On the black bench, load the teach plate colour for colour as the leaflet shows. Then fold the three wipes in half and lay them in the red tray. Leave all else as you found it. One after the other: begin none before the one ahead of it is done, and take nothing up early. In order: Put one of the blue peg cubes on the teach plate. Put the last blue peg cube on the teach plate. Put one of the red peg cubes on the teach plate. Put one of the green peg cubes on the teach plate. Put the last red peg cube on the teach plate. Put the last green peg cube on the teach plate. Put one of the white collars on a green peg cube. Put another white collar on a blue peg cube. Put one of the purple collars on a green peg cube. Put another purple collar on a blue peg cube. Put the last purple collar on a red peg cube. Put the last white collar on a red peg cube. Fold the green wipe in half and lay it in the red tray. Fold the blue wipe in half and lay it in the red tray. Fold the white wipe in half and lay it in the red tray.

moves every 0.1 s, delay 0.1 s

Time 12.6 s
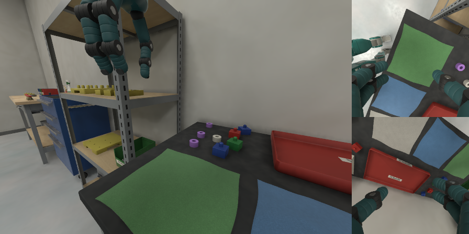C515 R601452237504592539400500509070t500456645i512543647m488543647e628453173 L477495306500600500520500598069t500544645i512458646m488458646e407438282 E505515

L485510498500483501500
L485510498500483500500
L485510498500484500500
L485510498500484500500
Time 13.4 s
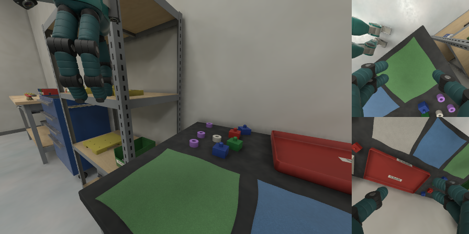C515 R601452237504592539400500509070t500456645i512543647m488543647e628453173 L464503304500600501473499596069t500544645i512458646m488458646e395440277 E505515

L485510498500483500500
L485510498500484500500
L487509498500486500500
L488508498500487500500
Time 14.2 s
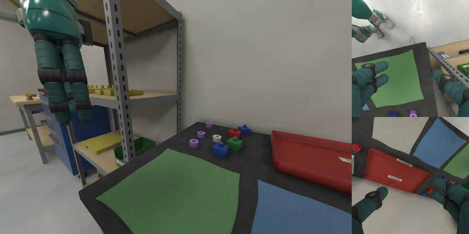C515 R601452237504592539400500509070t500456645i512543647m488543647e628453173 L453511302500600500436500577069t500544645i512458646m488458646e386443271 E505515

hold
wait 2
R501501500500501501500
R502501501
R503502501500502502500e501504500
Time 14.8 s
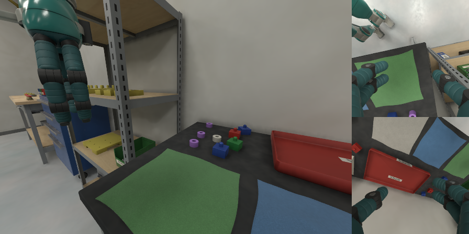C515 R601452237503592539400500509070t500456645i512543647m488543647e628453173 L453511302500600500436500577069t500544645i512458646m488458646e386443271 E505515

R504503501500502503500e501505499
R505503501500503503500e501505498
R506503501501503503500e501506498
R507505502501503504500e502508498
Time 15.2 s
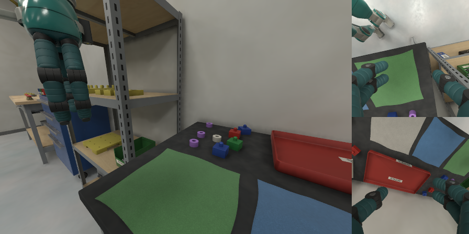C515 R603453238501592539401495513070t500456645i512543647m488543647e628454173 L453511302500600500436500577069t500544645i512458646m488458646e386443271 E505515

R508506503500504505500e502508498
R508507503500505505500e501508497
R509509504500505506500e501510497
R510509504500505507500e502512498
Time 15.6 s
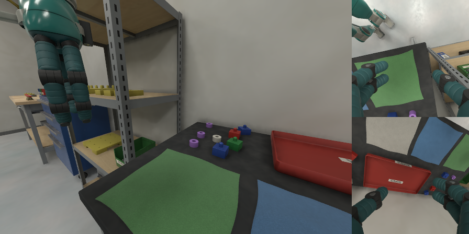C515 R606456239496592539403488519070t500456645i512543647m488543647e629458172 L453511302500600500436500577069t500544645i512458646m488458646e386443271 E505515

R511510504501505507500e502513498
R511512505500505507500e503515499
R511513506500506508500e503515500
R511514507500506509500e502515500
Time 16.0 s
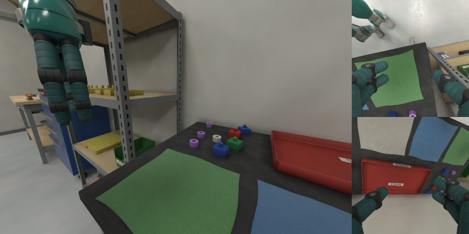C515 R611461241489591540406477526070t500456645i512543647m488543647e630464171 L453511302500600500436500577069t500544645i512458646m488458646e386443271 E505515

R511517507499506510500e502517500
R511519508499506510500e503520503
R511519510500506510500e503521504
R510522512499505511500e503521505
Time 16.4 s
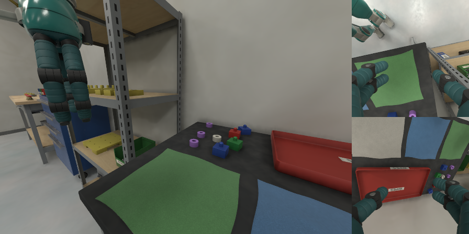C515 R615469245479589541414463535070t500456645i512543647m488543647e631472171 L453511302500600500436500577069t500544645i512458646m488458646e386443271 E505515

R509524513498505511500e503523507
R507525515498505511500e502522507
R505527517498504512500e502524510
R503529518498504512500e502526514
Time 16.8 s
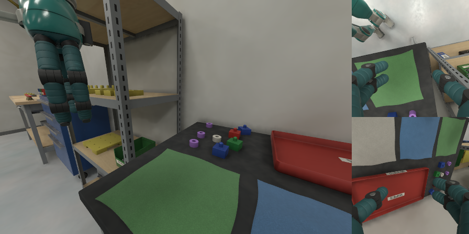C515 R619480251466585540424450542070t500456645i512543647m488543647e632481174 L453511302500600500436500577069t500544645i512458646m488458646e386443271 E505515

R500529520497503512500e502525515
R497532522496502512500e500525517
R494532524496502512500e500524519
R490532526495501512500e499526520
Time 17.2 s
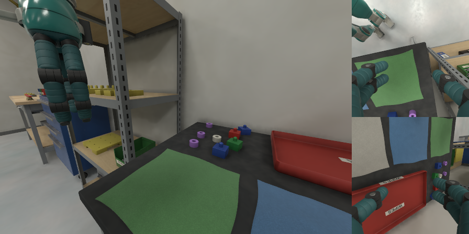C515 R617494260452579537437439548070t500456645i512543647m488543647e633492181 L453511302500600500436500577069t500544645i512458646m488458646e386443271 E505515

R486531528495500512500e498525522
R482532529495499511500e497524525
R479530531495498511500e496523528
R475528532494498511500e496520531
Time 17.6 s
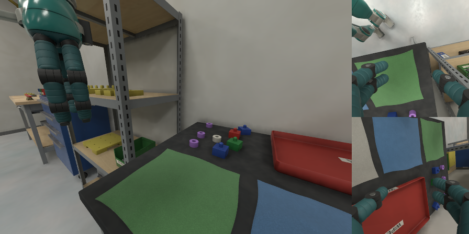C515 R610508273438572531448433552070t500456645i512543647m488543647e632503191 L453511302500600500436500577069t500544645i512458646m488458646e386443271 E505515

R471526534494497511500e495517533
R467524535494496510500e493516536
R464521535494496509500e491514538
R461520534493496508500
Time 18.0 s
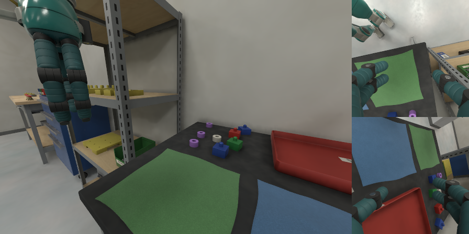C515 R595519287426564520455431556070t500456645i512543647m488543647e630511206 L453511302500600500436500577069t500544645i512458646m488458646e386443271 E505515

R459518533493495507500
R457516531493495505500e489504540
R455514530493495503500e488500539
R454513527493494502500e486498540 L500500500
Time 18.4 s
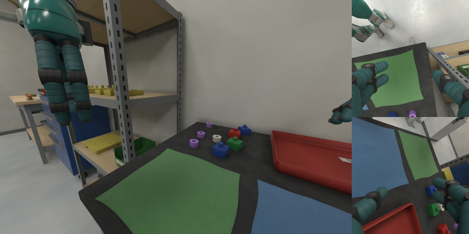C515 R576526301419558506457433561070t500456645i512543647m488543647e625514224 L453511302500600500436500577069t500544645i512458646m488458646e386443271 E505515

R454512525493494500500e485495539
R454512522493494498500e484492538
R455511520494494496500e483490537
R458511517495495495500e482487535
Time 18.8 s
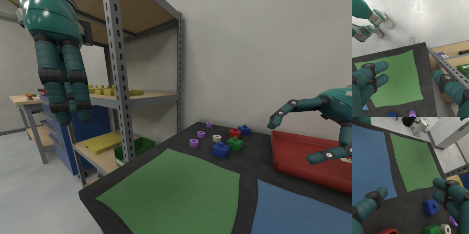C515 R556531311420559491449441563070t500456645i512543647m488543647e618512242 L453511302500600500436500577069t500544645i512458646m488458646e386443271 E505515

R461511515495495493500e482485533
R464509514496495492500e481482532
R467511512496496491500e481482530
R471509511498497490500e481479527
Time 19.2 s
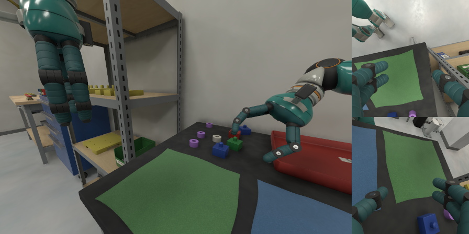C515 R541536317427566481440450562070t500456645i512543647m488543647e609506257 L453511302500600500436500577069t500544645i512458646m488458646e386443272 E505515

R475510511499497489500e481478525
R479508511499497488500e481477524
R483509511500498487500e481477522
R488506511501499487500e482475518
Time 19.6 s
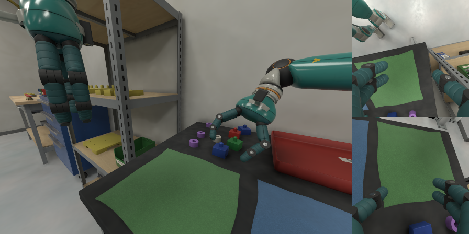C515 R530541321440576476429463560070t500456645i512543647m488543647e600497269 L453511302500600500436500577069t500544645i512458646m488458646e386443272 E505515

R492504511502500487500e482475515
R495504512502500487500e482476514
R498503513503500488500e483476513
R500501514504500488500e484477511
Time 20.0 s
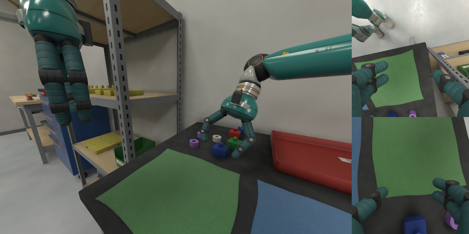C515 R527543327459588477422478558070t500456645i512543647m488543647e592486277 L453511302500600500436500577069t500544645i512458646m488458646e386443271 E505515

R503498514504501488500e485477508
R504497514504501489500e485478507
R506495514505501489500e487479505
R507495514505501490500e488481504
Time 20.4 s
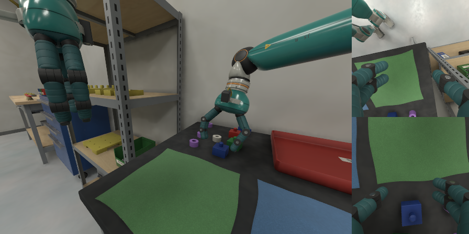C515 R529542334474595484419488558070t500456645i512543647m488543647e585476281 L453511302500600500436500577069t500544645i512458646m488458646e386443272 E505515

R508494514505502491500e488482503
R508493513505502491500e489483502
R508491512505501492500e490484502
R507493510504501493500e491486502
